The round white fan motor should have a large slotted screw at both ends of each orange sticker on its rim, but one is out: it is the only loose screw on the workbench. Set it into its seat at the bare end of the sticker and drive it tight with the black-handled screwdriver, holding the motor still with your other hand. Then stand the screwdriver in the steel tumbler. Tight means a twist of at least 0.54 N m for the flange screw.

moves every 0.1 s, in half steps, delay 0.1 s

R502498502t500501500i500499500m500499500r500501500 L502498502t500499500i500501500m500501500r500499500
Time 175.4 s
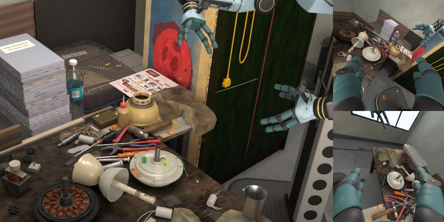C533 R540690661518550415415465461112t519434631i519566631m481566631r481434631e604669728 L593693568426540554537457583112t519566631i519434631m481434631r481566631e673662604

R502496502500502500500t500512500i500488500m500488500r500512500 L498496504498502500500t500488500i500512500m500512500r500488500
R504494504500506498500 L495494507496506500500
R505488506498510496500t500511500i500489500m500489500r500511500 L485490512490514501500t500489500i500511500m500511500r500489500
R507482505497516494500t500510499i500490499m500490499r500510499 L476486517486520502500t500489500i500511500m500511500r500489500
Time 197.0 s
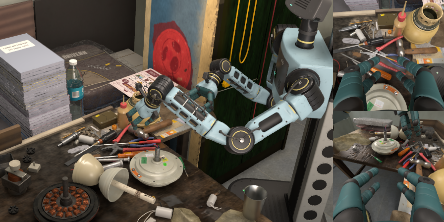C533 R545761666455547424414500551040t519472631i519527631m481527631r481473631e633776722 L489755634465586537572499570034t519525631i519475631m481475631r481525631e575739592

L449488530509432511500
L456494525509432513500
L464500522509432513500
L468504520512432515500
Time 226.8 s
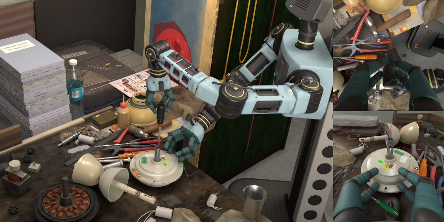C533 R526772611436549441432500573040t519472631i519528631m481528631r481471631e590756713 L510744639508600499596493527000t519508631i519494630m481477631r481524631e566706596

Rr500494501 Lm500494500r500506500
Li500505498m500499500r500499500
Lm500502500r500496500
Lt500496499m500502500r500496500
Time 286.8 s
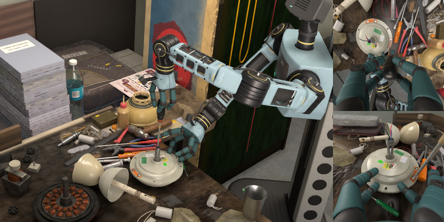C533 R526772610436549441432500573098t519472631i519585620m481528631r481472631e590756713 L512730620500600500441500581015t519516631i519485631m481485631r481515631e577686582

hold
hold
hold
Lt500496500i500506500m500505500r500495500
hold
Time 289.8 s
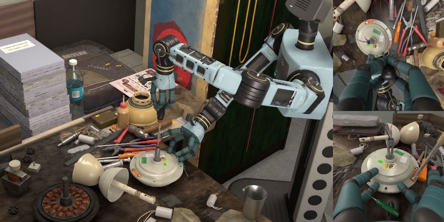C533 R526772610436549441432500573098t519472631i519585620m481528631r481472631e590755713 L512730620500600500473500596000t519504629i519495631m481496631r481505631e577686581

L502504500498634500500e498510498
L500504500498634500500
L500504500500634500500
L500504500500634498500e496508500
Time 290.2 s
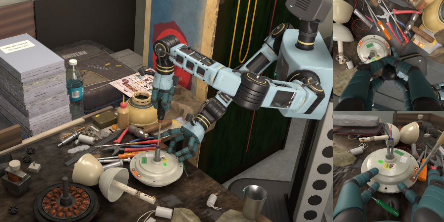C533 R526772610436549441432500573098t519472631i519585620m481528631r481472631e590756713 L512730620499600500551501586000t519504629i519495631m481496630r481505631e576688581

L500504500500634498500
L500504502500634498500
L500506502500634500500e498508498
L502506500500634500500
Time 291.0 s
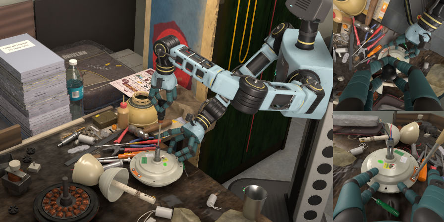C533 R526772610436549441432500573098t519472631i519585620m481528631r481472631e590755713 L512730620499600499583500444000t519504629i519495631m481496630r481505631e576691581

L500504500500634498500
L500504500500634498500
L500506502500634498500e498504502
L502506502500634500500
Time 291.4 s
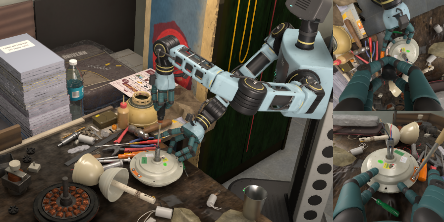C533 R526772610436549441432500573098t519472631i519585620m481528631r481472631e590755713 L512730620499600500517500401000t519504629i519495631m481496630r481505631e575692581

L502504502500634500500
L500506500498634498500
L500506500498636498500e498504502
L500506500498636498500
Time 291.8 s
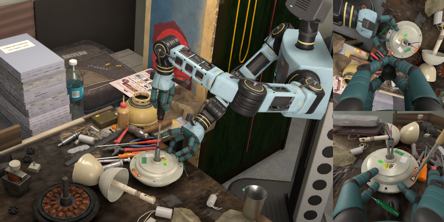C533 R526772610436549441432500573098t519472631i519585620m481528631r481472631e590756713 L512730620499600500440499420000t519504629i519495631m481496630r481505631e575693581

L500504500500634500500
L500506500498634500500
L500506500498634500500e498506500
L502506502498628500500
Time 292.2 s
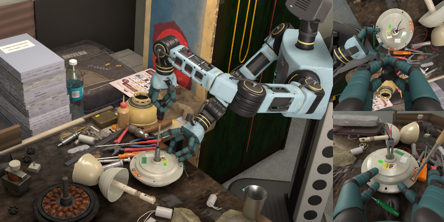C533 R526772610436549441432500573098t519472631i519585620m481528631r481472631e590756713 L512730620499600500401499489000t519504629i519495631m481496630r481505631e575694581

L502504500500590500500
L500506500
hold
hold
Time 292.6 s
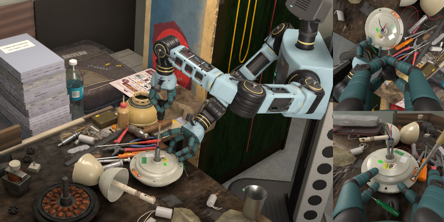C533 R526772610436549441432500573098t519472631i519585620m481528631r481472631e590756713 L512730620499600500404499528000t519504629i519495631m481496630r481505631e575694580

hold
Li500543459m500542461r500458461
Lt499479486i500534472m500533473r500466473
L500504500t499496497i500512491m500511492r500488492
Lt499508502i500493500m500492500r500507500
Lt499509502i500491501m500490501r500509501
Li500491501
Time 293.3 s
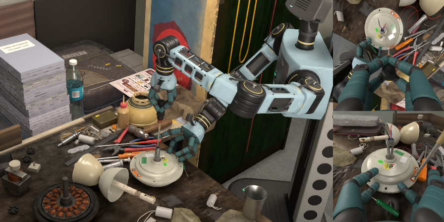C533 R526772610436549441432500573098t519472631i519585620m481528631r481472631e590756713 L511731620499600500404499528002t519510630i519492630m481491630r481509630e575694580

Lt500506501i500492501m500493501r500507501
Lt500502500i500495500r500503500
Li500496500m500497500r500501500
L502498502i500499500
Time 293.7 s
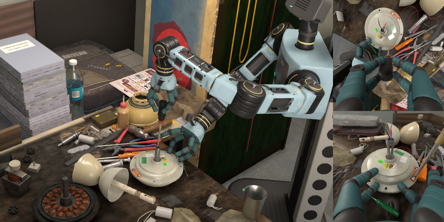C533 R526772610436549441432500573098t519472631i519585620m481528631r481472631e590756713 L512731620499600500404499528014t518515631i519484631m481485631r481515631e575694580

Li500501500
L502496502i500502500m500501500
L500494500500494500500
L500496500500456500500m500502500
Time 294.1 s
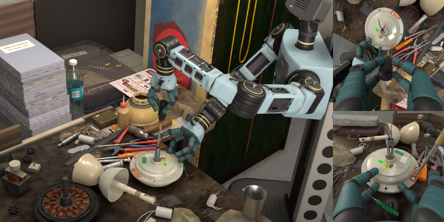C533 R526772610436549441432500573098t519472631i519585620m481528631r481472631e590756713 L512730620499600500404499527014t518515631i519485631m481484631r481515631e575694580

L500498502500412500500e498492504
L500500502500380500500
L500498502500370500500
L502500500500368500500
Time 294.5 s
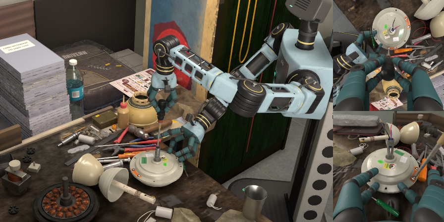C533 R526772610436549441432500573098t519472631i519585620m481528631r481472631e590755713 L512730620499600500406499466013t518515631i519485631m481486631r481515631e575693581

L502500500500368500500e500494502
L502500500502368500500
L500500502502368500500
L500500502502366500500e500492504
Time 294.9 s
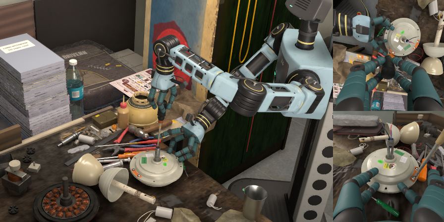C533 R526772610436549441432500573098t519472631i519585620m481528631r481472631e590755713 L512730620499600500459500409013t518515631i519485631m481486631r481515631e575693580

L500500502500366500500
L500498500500366500500
L502500500500368500500
L500500500500368500500e502492502
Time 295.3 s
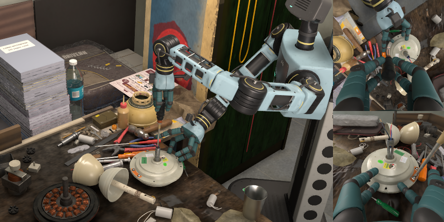C533 R526772610436549441432500573098t519472631i519585620m481528631r481472631e590756713 L512730620500600500539500408013t518515631i519485631m481486631r481515631e575691581

L500500500500368500500
L500498500502366502500
L502500500502366502500
L502500500502366502500e502492500
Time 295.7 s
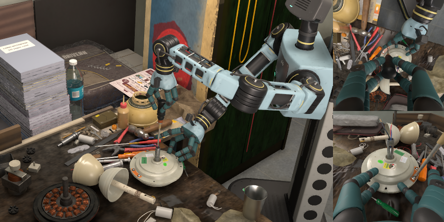C533 R526772610436549441432500573098t519472631i519585620m481528631r481472631e590756713 L512730620499600500594500465013t518515631i519485631m481486631r481515631e576690581

L500500502500368500500
L500500502500368500500
L500500502500368500500e504490502
L502500500500366502500
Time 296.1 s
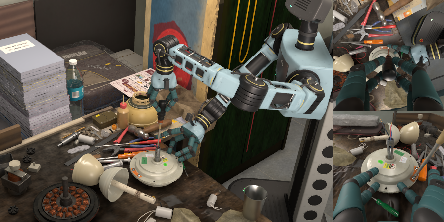C533 R526772610436549441432500573098t519472631i519585620m481528631r481471631e590756713 L512730620500600500590500543013t518515631i519485631m481486631r481515631e576689581

L502498500500366502500
L500498500500366502500
L500500500502368500500e502492502
L500500502502368500500
